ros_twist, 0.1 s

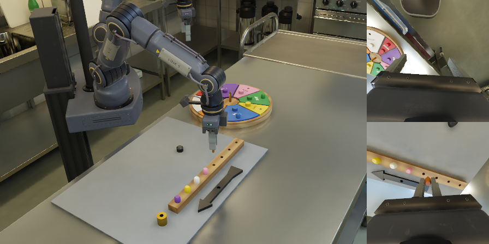R 372 -590 949, 0 0 -100, 37 93 0, 17. L 413 113 1078, 0 0 -100, 0 100 0, 110. Base. Camera 147 -1597 1666, 11 85 -52, 98 -17 -6

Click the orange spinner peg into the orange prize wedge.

right_twist: {linear: {x: 0.037, y: 0.225, z: 0.048}, angular: {x: 0.00, y: 0.00, z: 0.00}}
right_gripper: {position: 0.000}
left_twist: {linear: {x: 0.000, y: 0.000, z: 0.000}, angular: {x: 0.00, y: 0.00, z: 0.00}}
left_gripper: {position: 0.110}
cmd_vel: {linear: {x: 0.000, y: 0.000}, angular: {z: 0.00}}
